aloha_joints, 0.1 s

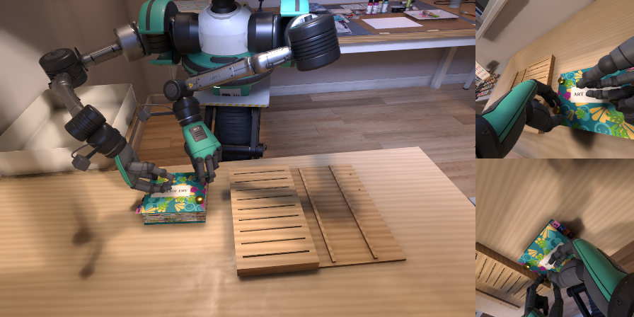R joints 88 55 -80 100 -71 72 -60, 507 -93 82, -15 92 -36, 6 -35 -93, 11, tips 15 34 125, 23 60 125, 6 60 126, -10 40 66, -21 39 60. L joints 117 8 -110 107 73 -96 137, 457 -21 61, 1 0 -100, -77 -63 -1, 22, tips 15 -28 125, 24 -65 125, 6 -65 126, -10 -41 66, -21 -40 59. Torso joints 172. Base. Camera 990 154 570, -76 -11 -64, -12 99 -3
[2.046, 0.144, -1.917, 1.862, 1.273, -1.674, 2.394, 0.23, 0.015, -0.028, 0.125, 0.024, -0.065, 0.125, 0.006, -0.065, 0.126, -0.010, -0.041, 0.066, -0.021, -0.040, 0.059, 1.528, 0.962, -1.392, 1.739, -1.246, 1.250, -1.046, 0.12, 0.015, 0.034, 0.125, 0.023, 0.060, 0.125, 0.006, 0.060, 0.126, -0.010, 0.040, 0.066, -0.021, 0.039, 0.060, 0.172, 0.000, 0.000, 0.000]

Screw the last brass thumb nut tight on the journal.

[1.983, 0.032, -1.886, 1.639, 1.466, -1.841, 2.694, 0.23, 0.015, -0.028, 0.125, 0.024, -0.065, 0.125, 0.006, -0.065, 0.126, -0.010, -0.041, 0.066, -0.021, -0.039, 0.059, 1.510, 0.961, -1.395, 1.728, -1.238, 1.237, -1.066, 0.15, 0.015, 0.034, 0.124, 0.023, 0.060, 0.125, 0.006, 0.066, 0.127, -0.010, 0.040, 0.066, -0.021, 0.039, 0.060, 0.173, 0.000, 0.000, 0.000]
